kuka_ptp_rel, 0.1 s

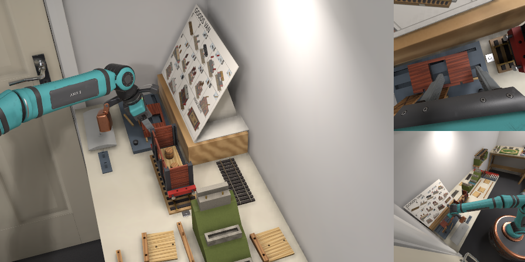R joints -19 16 90 -14 57 -138, 846 228 64, 35 -10 -93, -28 -96 -1, 74. Base. Camera 353 -1095 1243, 34 67 -66, 87 -48 -4

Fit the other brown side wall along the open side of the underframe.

PTP_REL {A1 -0.03, A2 0.03, A3 0.17, A4 0.09, A5 -0.26, A6 -0.47}
